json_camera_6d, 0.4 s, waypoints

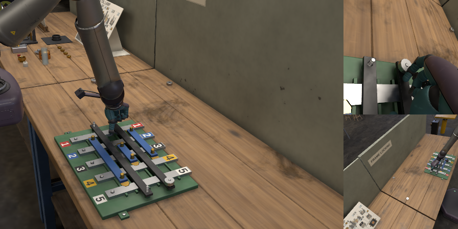R -209 48 1355, -4 89 45, 0 -45 89, 37, tips 15 10 114, 15 80 114, 6 43 74, -10 40 66, -21 39 59. Base. Camera 702, 5 -89 -45
{"arm": {"position": [-0.209, 0.048, 1.355], "rotation": [-0.999, -0.041, -0.019, 0.001, -0.454, 0.891], "gripper": 0.037, "thumb": [0.015, 0.010, 0.114], "index": [0.015, 0.080, 0.114], "middle": [0.006, 0.043, 0.074], "ring": [-0.010, 0.040, 0.066], "little": [-0.021, 0.039, 0.059]}, "base": [0.000, 0.000, 0.000]}

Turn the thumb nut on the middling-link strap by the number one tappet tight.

{"arm": {"position": [-0.229, 0.037, 1.379], "rotation": [-0.999, -0.038, -0.031, -0.010, -0.452, 0.892], "gripper": 0.037, "thumb": [0.015, 0.010, 0.114], "index": [0.016, 0.081, 0.115], "middle": [0.006, 0.043, 0.073], "ring": [-0.010, 0.040, 0.066], "little": [-0.021, 0.039, 0.059]}, "base": [0.000, 0.000, 0.001]}
